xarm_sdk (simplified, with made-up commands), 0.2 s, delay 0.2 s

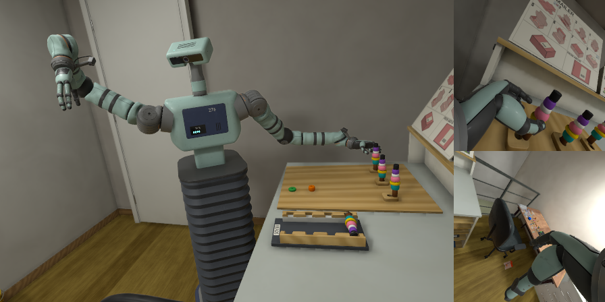R 337 -421 514, 0 0 -100, 100 0 0, 81, tips 13 -10 103, 18 89 104, 3 90 105. L 172 739 100, 93 -26 -24, -27 -96 0, 25, tips 13 -13 105, 13 -65 105, 5 -37 62. Base. Camera 1279 -111 565, -95 15 -29, 19 97 -13
right.set_servo_cartesian([336.9, -420.8, 513.8, 179.8, -0.1, 90.0])
right.set_gripper_position(850)
right.move_thumb(12.6, -10.4, 103.3)
right.move_index(17.8, 89.0, 104.3)
right.move_middle(3.4, 89.6, 105.3)
left.set_servo_cartesian([172.1, 739.2, 100.4, -179.2, -76.0, -16.3])
left.set_gripper_position(266)
left.move_thumb(13.2, -13.0, 104.5)
left.move_index(13.0, -65.1, 105.1)
left.move_middle(5.2, -36.6, 62.3)
base.move(0.0, 0.0, 0.0)

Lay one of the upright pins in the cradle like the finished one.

right.set_servo_cartesian([337.3, -420.8, 513.7, 179.8, 0.0, 90.0])
left.set_servo_cartesian([194.7, 732.9, 94.0, -179.3, -76.0, -16.3])
left.set_gripper_position(172)
left.move_thumb(13.2, -21.0, 104.5)
left.move_index(13.0, -57.1, 105.1)
left.move_middle(5.0, -37.0, 62.4)
base.move(-0.1, 0.0, 0.0)
